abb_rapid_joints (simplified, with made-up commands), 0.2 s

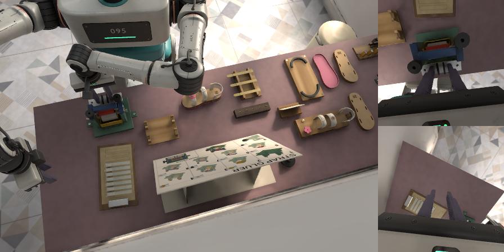R joints 122 28 -121 67 -59 89 95, 560 -229 163, 0 0 -100, -89 -45 0, 34. L joints 102 -4 -86 103 -77 90 -62, 279 -90 87, 0 0 -100, 18 -98 0, 39. Torso joints 231. Base. Camera 727 152 999, -33 6 -94, 8 100 4
T_ROB_R: MoveAbsJ [122.4,27.7,-120.9,67.3,-58.8,88.8,94.6], v10, fine, tool0;
T_ROB_R: g_MoveTo 33.7;
T_ROB_L: MoveAbsJ [102.4,-3.5,-86.4,103.5,-77.2,89.8,-62.4], v10, fine, tool0;
T_ROB_L: g_MoveTo 39.1;
Set_torso [230.5];
Set_base [0.0,0.0,0.0];

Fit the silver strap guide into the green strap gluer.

T_ROB_L: MoveAbsJ [102.7,-3.5,-86.1,103.3,-76.9,90.1,-62.5], v20, fine, tool0;
Set_base [-0.1,0.1,0.0];
